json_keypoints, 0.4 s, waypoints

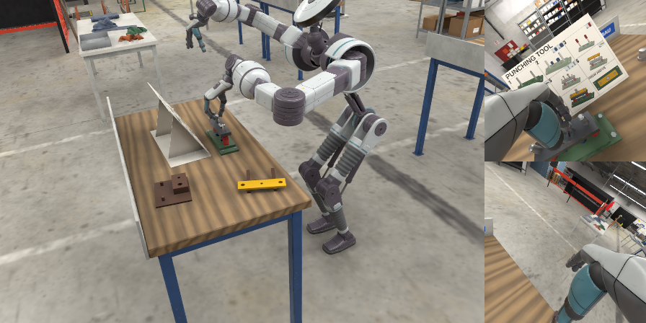R 592 -517 333, 1 1 -100, 31 -95 -1, 119, tips 21 -14 152, 30 130 154, 6 130 155. L 656 -29 134, 0 0 -100, -100 0 0, 12, tips 22 -42 152, 34 -76 154, 9 -75 154. Base. Camera 1108 1621 894, -27 -81 -52, -93 36 -8
{"right": {"points": [590.9, -518.1, 453.4, 569.8, -450.7, 334.1, 613.6, -582.6, 332.8], "thumb": [21.3, -13.6, 151.9], "index": [29.9, 129.6, 153.6], "middle": [5.8, 130.3, 154.5]}, "left": {"points": [655.9, -29.3, 254.4, 639.5, -28.8, 134.4, 672.0, -28.9, 134.3], "thumb": [22.0, -42.3, 152.4], "index": [33.6, -75.8, 154.2], "middle": [9.2, -74.7, 154.2]}, "base": [0.0, 0.0, 0.000]}

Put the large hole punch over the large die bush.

{"right": {"points": [590.9, -518.1, 453.3, 569.9, -450.7, 334.0, 613.7, -582.6, 332.7], "thumb": [21.2, -13.5, 151.9], "index": [30.0, 129.5, 153.6], "middle": [5.7, 130.2, 154.5]}, "left": {"points": [654.9, -29.7, 232.6, 644.8, -29.3, 112.6, 664.8, -29.3, 112.6], "thumb": [25.8, -71.4, 140.4], "index": [30.7, -59.5, 148.1], "middle": [8.2, -60.1, 147.4]}}
